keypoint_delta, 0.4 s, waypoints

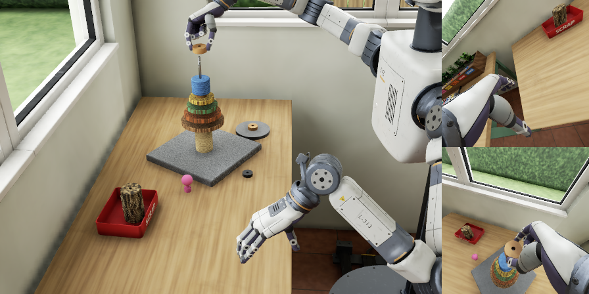R -82 577 1568, -6 88 -46, -99 0 14, 21, tips 15 22 124, 16 72 125, 6 45 63, -10 43 56, -22 42 51. L 80 797 896, 0 100 0, 100 0 10, 96, tips 15 12 123, 21 -106 124, 4 -106 125, -13 -107 122, -28 -104 102. Base. Camera 958, -2 51 86, 100 3 0

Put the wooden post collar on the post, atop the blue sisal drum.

R497502489485500502515500497t502525493i503476493m500500500r500500500l501499501 L500500500 B500500500
